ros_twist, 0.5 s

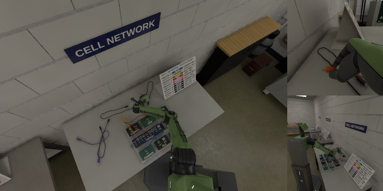R 332 -696 921, 23 -58 -78, -86 -50 12, 1, tips 16 34 124, 16 57 125, 7 45 63, -10 42 56. Base. Camera 308 -147 2116, 1 -42 -91, -100 -7 2

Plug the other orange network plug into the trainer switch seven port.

twist: {linear: {x: -0.028, y: 0.007, z: 0.041}, angular: {x: -0.01, y: 0.51, z: 0.42}}
gripper: {position: 0.000}
thumb: {thumb_x: 0.000, thumb_y: 0.000, thumb_z: 0.000}
index: {index_x: 0.000, index_y: 0.000, index_z: 0.000}
middle: {middle_x: 0.000, middle_y: 0.000, middle_z: 0.000}
ring: {ring_x: 0.000, ring_y: 0.000, ring_z: 0.000}
cmd_vel: {linear: {x: 0.000, y: 0.000}, angular: {z: 0.000}}
